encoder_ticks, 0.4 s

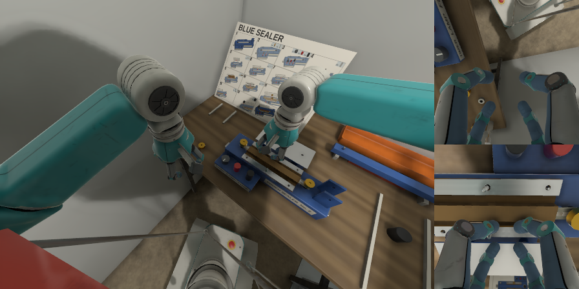R joints 48 8 -68 59 48 -75 34, 431 -50 76, 1 -2 -100, 90 43 0, 31, tips 0 -22 122, 21 0 122, 0 22 122, -22 0 123. L joints -3 7 -29 113 5 -108 44, 278 171 122, -1 1 -100, -97 -24 1, 48, tips 0 31 123, 31 0 123, 0 -31 123, -31 0 123. Torso joints 652. Base. Head 20 55. Camera 144 25 455, 54 20 -82, 34 -94 0
2592,2142,1273,2723,2592,1197,2434,31,0,-22,122,21,0,122,0,22,122,-22,0,123,2019,2129,1722,3334,2105,819,2544,48,0,31,123,31,0,123,0,-31,123,-31,0,123,652,0,0,2048,2276,2674

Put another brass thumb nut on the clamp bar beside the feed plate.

2618,2195,1305,2866,2612,1094,2485,34,0,-23,123,22,0,122,0,23,123,-23,0,123,2019,2129,1722,3334,2105,820,2544,49,0,31,122,32,0,123,0,-32,123,-31,0,123,652,0,0,2048,2275,2674
